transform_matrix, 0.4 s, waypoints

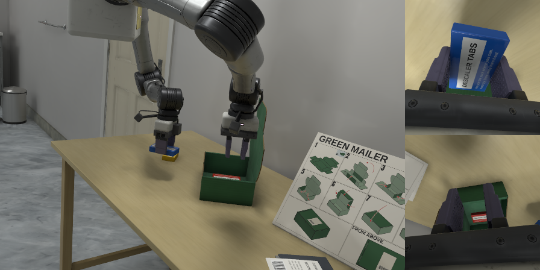R 385 -242 209, 0 0 -100, -99 13 0, 30. L 203 55 109, 0 0 -100, 40 92 0, 54. Base. Camera 159 -1278 542, 12 96 -27, 99 -9 11
right matrix: -0.132 -0.991 -0.001 0.385 -0.991 0.132 -0.001 -0.242 0.001 0.001 -1.000 0.209; gripper: 0.030
left matrix: -0.918 0.397 0.000 0.203 0.397 0.918 0.001 0.055 0.000 0.001 -1.000 0.109; gripper: 0.054
base: 0.000 0.000 0.000

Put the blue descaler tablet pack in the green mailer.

right matrix: -0.132 -0.991 -0.001 0.385 -0.991 0.132 0.000 -0.243 0.000 0.001 -1.000 0.209
left matrix: -0.978 0.207 0.004 0.353 0.207 0.978 0.002 -0.016 -0.003 0.003 -1.000 0.114; gripper: 0.051
